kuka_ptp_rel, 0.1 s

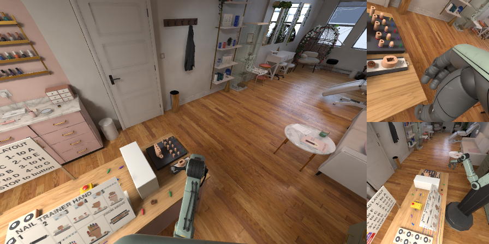R joints 101 8 122 1 -93 -1, 3 -496 1102, 0 0 -100, -17 -99 0, 43, tips 19 25 149, 31 87 150, 8 87 150, -14 48 80. Torso joints 828. Base. Head -86 40. Camera 34 -86 1817, 5 -76 -65, -100 -7 0

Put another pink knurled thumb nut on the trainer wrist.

PTP_REL {A1 0.05, A2 0.01, A3 -0.02, A4 0.05, A5 0.00, A6 -0.03}
SET_base({forward 19.8, left 0.4, turn_left 2.59})
